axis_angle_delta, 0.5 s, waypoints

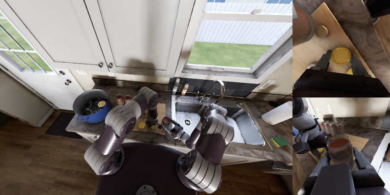R 382 -126 116, 68 68 -25, 71 -71 0, 75. L 371 7 35, 0 0 -100, -68 74 0, 61. Base. Camera 19 7 893, 62 8 -78, 12 -99 0

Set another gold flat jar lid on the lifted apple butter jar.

right position: 0.0 0.0 0.1; rotation: -0.77 0.64 0.05 0.3; gripper: 6.4
left position: 0.0 0.0 3.1; rotation: -0.98 0.15 0.10 0.2; gripper: 5.0
base: 0.0 0.0 0.0
